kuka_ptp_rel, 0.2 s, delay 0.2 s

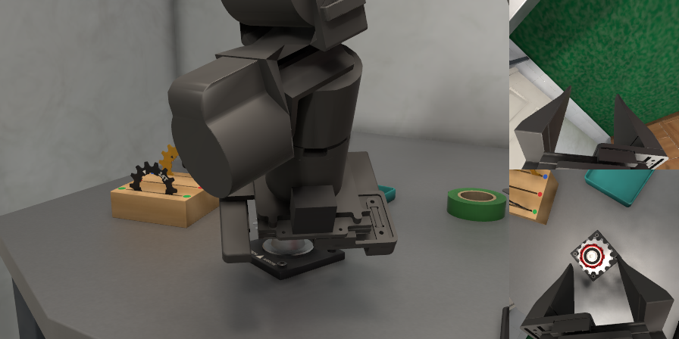R joints 28 37 83 78 115 -53, 402 -235 49, -5 -49 -87, -100 9 1, 75. L joints 1 25 77 78 91 1, 398 294 108, 0 1 -100, 1 100 1, 75. Camera 517 270 232, -16 -95 -26, -99 17 -2

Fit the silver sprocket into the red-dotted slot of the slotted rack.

R: PTP_REL {A1 0.00, A2 0.15, A3 0.71, A4 -0.95, A5 -0.01, A6 0.03}
